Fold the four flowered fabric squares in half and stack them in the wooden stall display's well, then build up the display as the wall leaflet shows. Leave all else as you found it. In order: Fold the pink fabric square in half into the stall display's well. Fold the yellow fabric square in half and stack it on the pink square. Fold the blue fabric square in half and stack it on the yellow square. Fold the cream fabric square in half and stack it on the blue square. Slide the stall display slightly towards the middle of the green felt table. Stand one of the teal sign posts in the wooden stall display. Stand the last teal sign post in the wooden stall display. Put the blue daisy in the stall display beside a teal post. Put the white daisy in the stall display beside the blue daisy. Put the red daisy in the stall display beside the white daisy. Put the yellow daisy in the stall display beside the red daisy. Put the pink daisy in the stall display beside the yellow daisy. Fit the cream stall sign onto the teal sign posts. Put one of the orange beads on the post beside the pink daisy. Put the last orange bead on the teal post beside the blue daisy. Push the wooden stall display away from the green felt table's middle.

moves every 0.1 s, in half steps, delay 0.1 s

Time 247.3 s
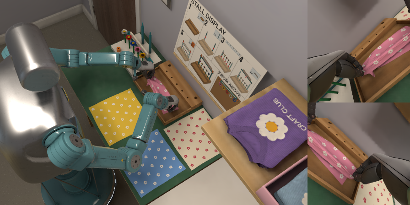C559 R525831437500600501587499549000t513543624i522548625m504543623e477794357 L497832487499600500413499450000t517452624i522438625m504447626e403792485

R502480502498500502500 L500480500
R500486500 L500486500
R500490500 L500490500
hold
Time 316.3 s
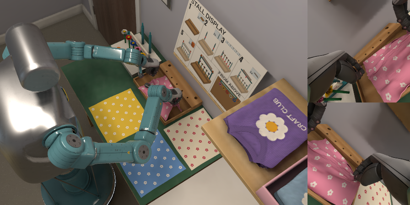C559 R528826444500600500586500552000t514545622i522551624m505554625e486784361 L503826487499600500414500448000t514453620i522451624m504457623e411782490

L500500500
Lt505481490i498517491m502504497
Ri497481490 Lt503489494i499511495m501502499
Lt502497498i500506498m500500501
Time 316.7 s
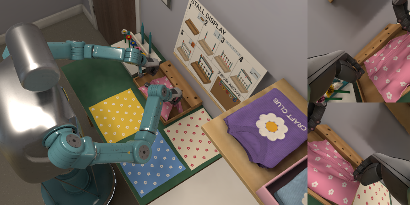C559 R528826444500600500586500552000t514545622i522551624m504554625e486784361 L503825487499600500414499448000t514451620i521451624m504455623e411782490

Lt500504500i500502500m499497502
Lt499509502i498497501m500496502
Li499498501m500495502
L500502500t499507502m499495502
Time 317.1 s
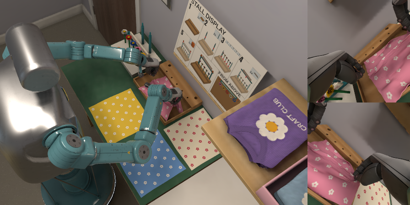C559 R528826444500600500586500552000t514545622i521551624m504554625e486784361 L503825487499600500414499448000t515454620i523449625m504454623e411782490

L502504498t498512502i501494501m499489503
L504508497t498517502i501485501m498483502
L505512495t499518501i500485500m500480501
L507514495t501513501i499486500m501486500
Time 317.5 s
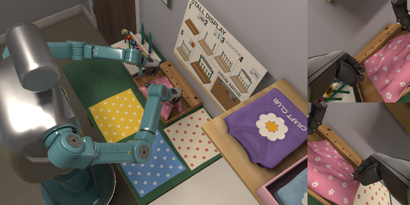C559 R528826444500600500586500552000t514545622i521551624m504554625e486784361 L503826486499600500414499448009t513466623i524442627m503443626e411782490

L507516495t501506500i498493499m501493499
L507516495500500498500
L507518493t501500500
L505518495t501500501
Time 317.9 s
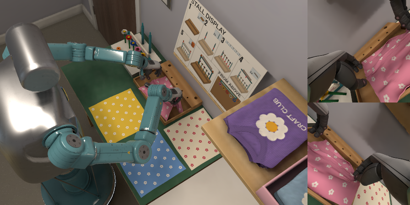C559 R528826444500600500586500552000t514545622i521551624m504554625e486784361 L505829485499600500414500448034t514478623i522429626m503429626e412783488

L505518495m501500500
L505518495t501499501
L504518497
L504518497
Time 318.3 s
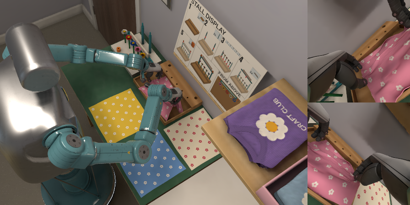C559 R528826444500600500586500552000t514545622i521551624m504554625e486784361 L506833484500600500414500448034t515478624i522429626m504429626e413784486

L502520498
L502518498
L502518500
L502516498
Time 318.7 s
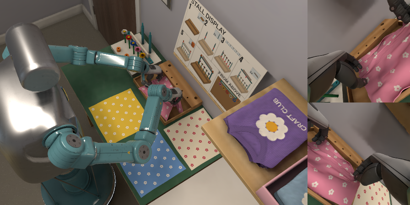C559 R528826444500600500586500552000t514545622i521551624m504554625e486784361 L506837484500600500414500448033t515477624i522429626m504429626e413785484

L502514498
L500512500
L500510500
L500508500
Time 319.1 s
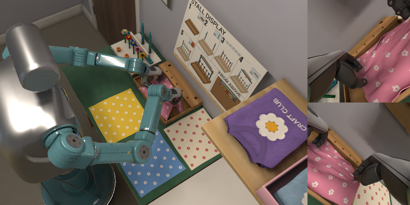C559 R528826444500600500586500552000t514545622i521551624m504554625e486784361 L507840483500600500414500448033t515477624i522429626m504429626e414785483

hold
hold
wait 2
L500502500
L500504500
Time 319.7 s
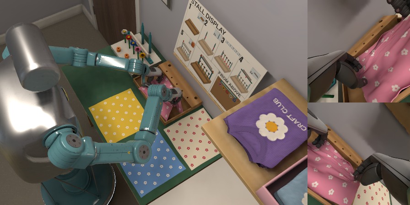C559 R528826444500600500586500552000t514545622i521551624m504554625e486784361 L507841483500600500414500448033t515477624i522429626m504429626e414786483

L500506500
L500506500
L500506500
Li499500500
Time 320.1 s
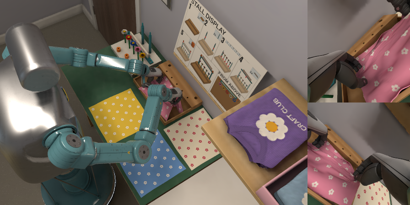C559 R528826444500600500586500552000t514545622i521551624m504554625e486784361 L507842484500600500414500448033t515477624i522429626m504429625e414786482

L498506500500500500500
L498508500
Lm500499500
Li500500499
hold
Lt500499500
hold
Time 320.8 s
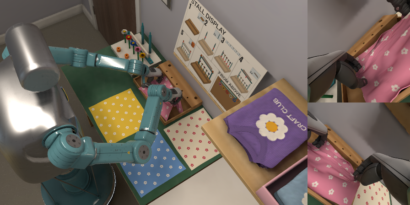C559 R528826444500600500586500552000t514545622i521551624m504554625e486784361 L507842483500600500414500448033t515477624i521429625m504429625e413786482

Li500500501
Lt500499500i500499501
Lt500495500i500504500m500504500
L498506500i500505500
Lm500505500
Lt500494500i500505500m500505500
Lt500499500i500505500m500505500
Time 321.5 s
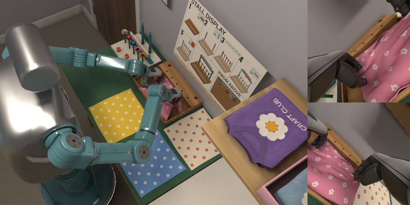C559 R528826444500600500586500552000t514545622i521551624m504554625e486784361 L507842483500600500414500448029t515476625i521433625m504432625e413786482

Li500505500m500505500
Li500505500m500505500
L500506502i500505500m500505500
Li500506500m500505500
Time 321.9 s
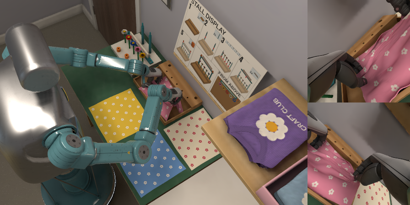C559 R528826444500600500586500552000t514545622i521551624m504554625e486784361 L507842483500600500414500448024t514477625i521438626m504438625e414786482

Li500507500m500505500
Li500508499m500505500
Li500503499m500505500
Lm500505500
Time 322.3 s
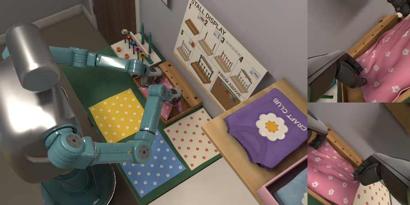C559 R528826444500600500586500552000t514545622i521551624m504554625e486784361 L507842484501600500414501448019t515476625i521441627m504443626e414786482

Lm500506500
Lm500506499
Lt501487498i500507498m500504498
Lt503474492i499516494m501507495
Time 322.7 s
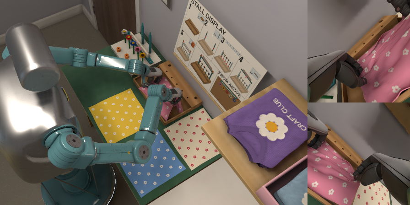C559 R528826444500600500586500552000t514545622i521551624m504554625e486784361 L507842484501600501414501448015t515476625i521444626m504448626e414786482

Lt504462485i498523489m501510494
Lt504468485i498519490m501510494
Lt504470486m500509495
Lt504470486i498519490m501510495
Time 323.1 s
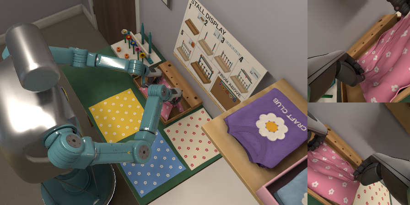C559 R528826444500600500586500552000t514545622i521551624m504554625e486784361 L507842483500600500414500448000t515465623i521451624m504453623e414786482

L498506500t504469486i498520490
Lt504469485i498521489m502511495
Lt504468485i498522489
Lm502511495
Lt504467485i498522489
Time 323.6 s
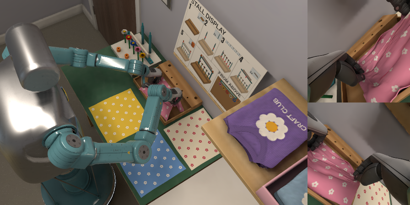C559 R528826444500600500586500552000t514545622i521551624m504554625e486784361 L507842483501600500414501448000t515465623i521451624m503454624e414786482

Lt505466484i498523488m502511494
hold
Lt504465484i497523488
Lt505465483
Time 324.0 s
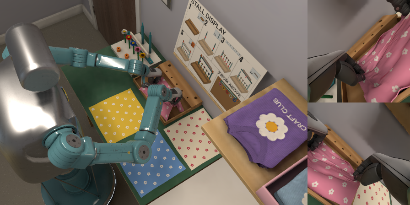C559 R528826444500600500586500552000t514545622i521551624m504554625e486784361 L507842483501600500414501448000t515465624i521452625m504455624e414786482

Lt505464483i497523487
L498508500
Li496523487
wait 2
L496504501
L496500501
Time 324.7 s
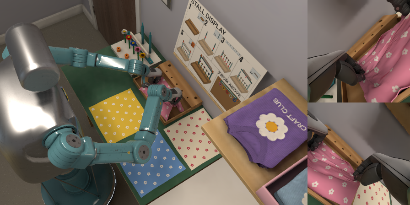C559 R528826444500600500586500552000t514545622i521551624m504554625e486784361 L507842483501600500414501448000t515465624i522452625m504455624e414786482

L496494503
L496486503
R500498500 L496478503
L496474503
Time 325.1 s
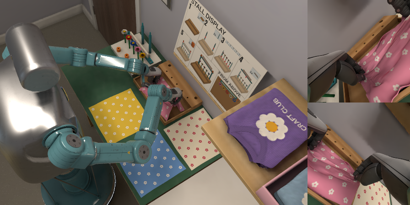C559 R528826444500600500586500552000t514545622i521551624m504554625e486784361 L506841484500600500414500448000t515465624i522452625m504455625e413786483

R500498500 L494472503
R498498500 L494470503
R498496500 L492470503
L492470503
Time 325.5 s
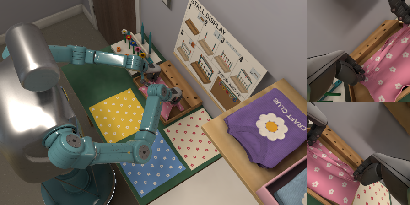C559 R528825444500600500586500552000t514545622i521551624m504554625e487784361 L505835484500600500414501448000t515465624i522452625m504455625e412785485

R498496500 L492470503
R498494498 L491470504
R498492498 L490470502
R498490498 L492470499
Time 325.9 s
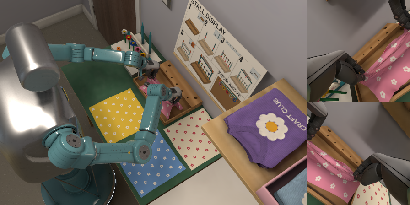C559 R528824444500600500586500552000t514545622i521551624m504554625e487784361 L504828485500600500414501448000t515465624i522452625m504455625e411784488

R496484499 L492470499
R493478497 L490470500
R491474495 L489470498
R489470496 L489470496
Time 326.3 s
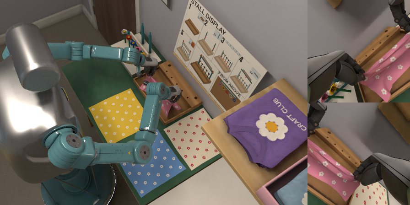C559 R527820443500600500586500552000t514545622i521551624m504554625e487783361 L501821485500600500414501448000t515465624i522452625m504455625e410783490

R489470494 L489472496
R487472494 L487474496
R486476492 L487476494e498490513
R488480492 L487478494
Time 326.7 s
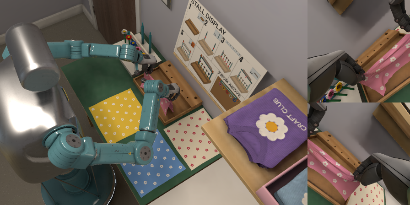C559 R524815443500600500586500552000t514545622i521551624m504554625e488782360 L499816484500600500414501448000t515465624i522452625m504455625e409782492

R490484492 L487482494
R491486494 L489486494
R491488494 L491488494
R491490495 L491490495
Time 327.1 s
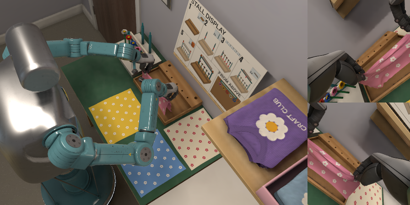C559 R522811441500600500586500552000t514545622i521551624m504554625e489782359 L496812482500600500414501448000t515465624i522452625m504455625e408781493

R493492497 L493494497
R495494497 L496496499
hold
hold
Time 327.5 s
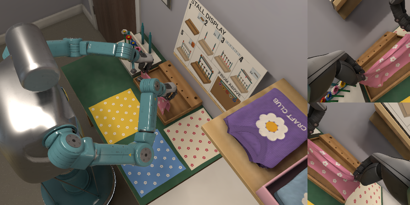C559 R521809440500600500586500552000t514545622i521551624m504554625e489782358 L495810482500600500414500448000t515465624i522452625m504455625e408781494

hold
hold
hold
hold
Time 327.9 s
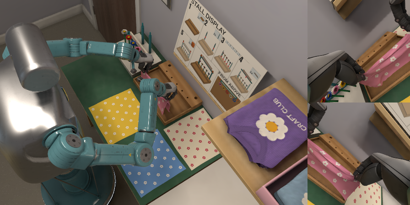C559 R520809440500600500586500552000t514545622i521551624m504554625e489782358 L495810482500600500414500448000t515465624i522452625m504455625e408781494

hold
hold
hold
hold
